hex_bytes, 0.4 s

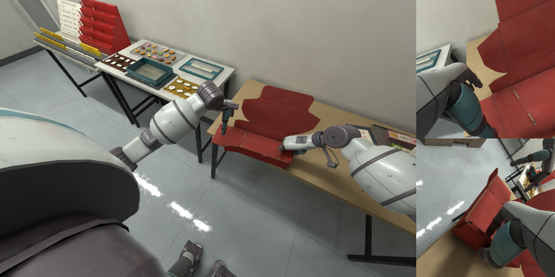R 405 674 395, 22 95 21, -91 12 39, 9, tips 22 40 152, 23 83 154, 9 56 78. L 103 608 530, 14 98 -17, -38 -10 -92, 85, tips 21 14 152, 21 -129 153, 9 -54 93. Base. Camera 721, 0 82 58, 100 0 0

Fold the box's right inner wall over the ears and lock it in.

80A8067FE800800800FFF8008008008008008008008008007D07FD82C80A8546BC499800800800800800800800800800800800800
